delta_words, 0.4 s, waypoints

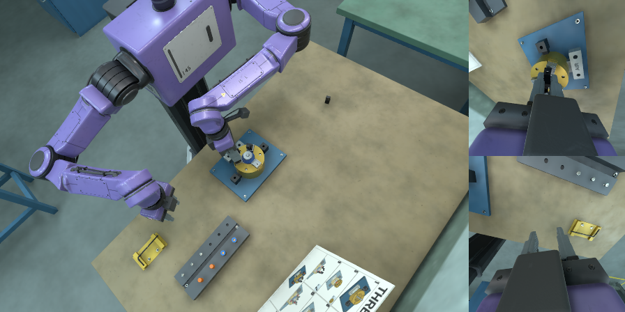R -305 766 194, 0 100 0, -25 0 -97, 40. L -114 777 365, 24 96 -15, -27 22 94, 14. Base. Camera 898, -14 90 42, 99 15 0

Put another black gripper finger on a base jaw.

R right 0 tipaway 0 L down 4 away 5 tipnear 1 close 7 B500500500
